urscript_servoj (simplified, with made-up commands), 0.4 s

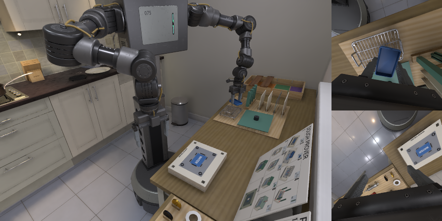R joints 81 36 -103 101 -74 -11 154, 490 -258 1003, 0 0 -100, 0 100 0, 110. L joints 55 75 -119 103 -28 -20 99, 246 523 848, 0 1 -100, 15 99 1, 51. Torso joints 931. Base. Camera 1005 -472 1413, -78 42 -47, 50 86 -6
right: servoj([1.4107, 0.6245, -1.7915, 1.7559, -1.2846, -0.1840, 2.6902])
right: rq_move(0)
left: servoj([0.9522, 1.3103, -2.0761, 1.7920, -0.4867, -0.3550, 1.7355])
left: rq_move(136)
set_torso([0.931])
set_base([0.000, 0.000, 0.0000])

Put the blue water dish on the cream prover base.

right: servoj([1.4108, 0.6247, -1.7913, 1.7570, -1.2846, -0.1843, 2.6910])
left: servoj([0.9631, 1.2299, -2.0497, 1.8176, -0.5474, -0.4057, 1.7668])
left: rq_move(141)
set_base([0.000, 0.000, 0.0003])
